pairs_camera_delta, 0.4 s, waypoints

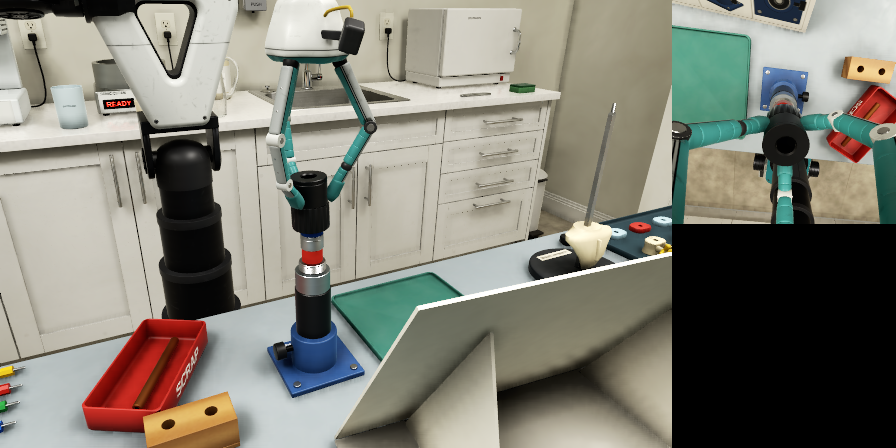R -29 -35 558, 0 92 40, -100 1 -3, 34, tips 0 -22 197, 20 13 198, -20 13 198. Base. Camera 432, 0 -92 -40

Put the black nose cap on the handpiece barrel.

position x=+0 y=+36 z=+16 rotation rx=+0.0 ry=+0.0 rz=-0.1 grip=-1 thumb thumb_x=+0 thumb_y=+33 thumb_z=-13 index index_x=-45 index_y=-27 index_z=-24 middle middle_x=+45 middle_y=-26 middle_z=-24 | base forward=+0 left=+0 turn_left=+0.0
